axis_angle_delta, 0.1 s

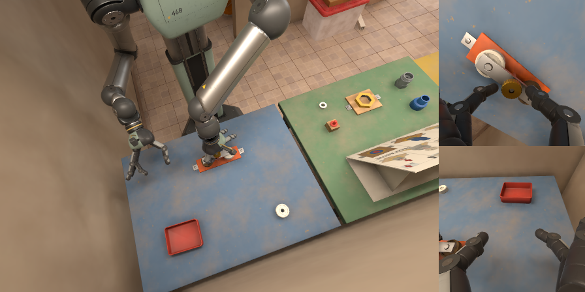R 423 -363 147, 82 -2 -57, -3 -100 -1, 72, tips 0 -46 145, 23 100 131, 0 44 146, -23 100 131. L 460 -136 71, 0 0 -100, 46 -89 0, 41, tips 0 30 145, 23 -102 129, 0 -28 147, -23 -103 129. Base. Camera 799 -196 903, -40 9 -91, 45 88 -11

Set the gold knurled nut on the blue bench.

right position: 0.0 0.0 0.0; rotation: -0.85 0.13 -0.52 0.1; gripper: 7.2; thumb: 0.0 0.0 0.0; index: 0.0 0.3 -0.3; middle: 0.0 0.0 0.0; ring: 0.0 0.3 -0.3
left position: 0.0 -0.1 0.0; rotation: 0.00 0.00 -1.00 28.0; thumb: 0.0 0.0 0.0; index: 0.0 0.0 0.1; middle: 0.0 -0.1 -0.1; ring: 0.0 0.1 -0.1
base: 0.0 0.0 0.0
